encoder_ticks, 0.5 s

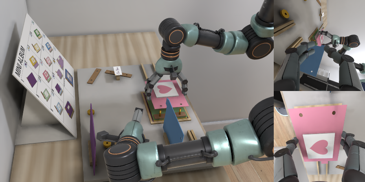R joints -6 13 114 14 -107 6, 375 -284 876, 0 1 -100, 100 -1 0, 113, tips 0 -66 146, 12 64 147, -12 64 147. L joints 39 -8 39 61 -98 69, 525 -51 959, -31 -89 -34, -21 -29 93, 24, tips 0 21 146, 12 -20 147, -12 -20 146. Torso joints 811. Base. Camera 669 601 1554, -17 -79 -59, -98 19 3
1975,2192,3346,2205,828,2119,113,0,-66,146,12,64,147,-12,64,147,2495,1958,2489,2745,937,2830,24,0,21,146,12,-20,147,-12,-20,146,811,0,0,2048

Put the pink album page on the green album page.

1970,2184,3328,2195,849,2112,98,0,-40,149,12,45,149,-12,44,149,2493,1958,2494,2746,936,2832,23,0,21,146,12,-20,147,-12,-20,146,811,0,0,2048
